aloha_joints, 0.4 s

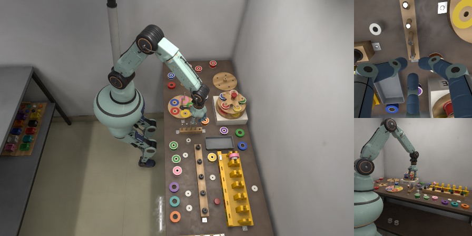R joints 29 21 107 6 45 -86, 397 -223 137, 0 1 -100, 60 80 1, 20, tips 0 -18 146, 16 9 147, -15 9 146. Torso joints 270. Base. Camera 242 -947 1290, 3 54 -84, 100 -5 0
[0.505, 0.368, 1.867, 0.105, 0.792, -1.498, 0.14, 0.000, -0.018, 0.146, 0.016, 0.009, 0.147, -0.015, 0.009, 0.146, 0.270, 0.000, 0.000, 0.000]

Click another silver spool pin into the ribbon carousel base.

[0.497, 0.421, 1.889, 0.101, 0.713, -1.493, 0.14, 0.000, -0.018, 0.146, 0.015, 0.009, 0.147, -0.015, 0.009, 0.146, 0.270, 0.000, 0.000, 0.000]
